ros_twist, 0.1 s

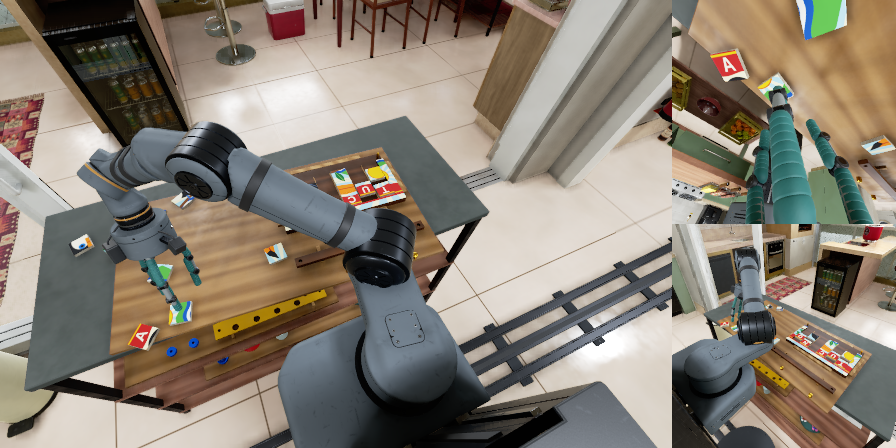R 405 360 88, -36 3 -93, 93 -8 -36, 71. Base. Camera 6 140 767, 52 -22 -82, -39 -92 0

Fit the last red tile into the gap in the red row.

twist: {linear: {x: -0.097, y: 0.239, z: -0.007}, angular: {x: -0.02, y: 0.10, z: -1.05}}
gripper: {position: 0.071}
cmd_vel: {linear: {x: 0.000, y: 0.000}, angular: {z: 0.00}}
